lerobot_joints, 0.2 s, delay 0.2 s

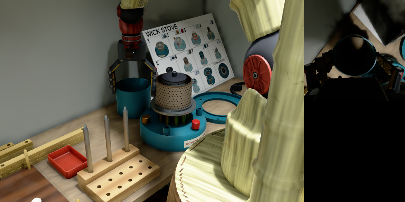R joints 26 35 28 76 0 41 24, 618 -290 83, 0 0 -100, -77 -64 0, 123. Torso joints 270. Camera -80 435 564, 57 -68 -46, -77 -64 -1
{"j1.pos": 26.3, "j2.pos": 34.9, "j3.pos": 28.3, "j4.pos": 75.7, "j5.pos": 0.0, "j6.pos": 40.5, "j7.pos": 23.7, "grip.pos": 93, "t1.pos": 270.2}

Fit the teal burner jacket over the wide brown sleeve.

{"j1.pos": 26.3, "j2.pos": 29.2, "j3.pos": 26.2, "j4.pos": 77.7, "j5.pos": 0.1, "j6.pos": 46.4, "j7.pos": 23.6, "grip.pos": 83, "t1.pos": 270.3}
